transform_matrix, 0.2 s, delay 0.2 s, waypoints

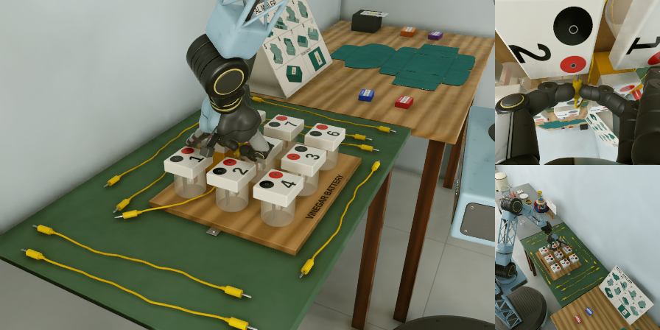R 605 50 105, 11 -52 -84, 98 -9 18, 4, tips 0 -15 157, 30 108 170, 0 12 160, -30 108 170. Base. Camera 215 894 598, 35 -80 -50, -92 -40 0
matrix: 0.170 0.980 0.106 0.605 0.847 -0.090 -0.525 0.050 -0.504 0.178 -0.845 0.105; gripper: 0.004; thumb: 0.000 -0.015 0.157; index: 0.030 0.108 0.170; middle: 0.000 0.012 0.160; ring: -0.030 0.108 0.170
base: 0.000 0.000 0.000

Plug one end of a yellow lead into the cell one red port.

matrix: 0.162 0.980 0.113 0.604 0.859 -0.084 -0.505 0.069 -0.486 0.179 -0.856 0.122; gripper: 0.000; thumb: 0.000 -0.008 0.153; middle: 0.000 0.000 0.153; ring: -0.030 0.110 0.169
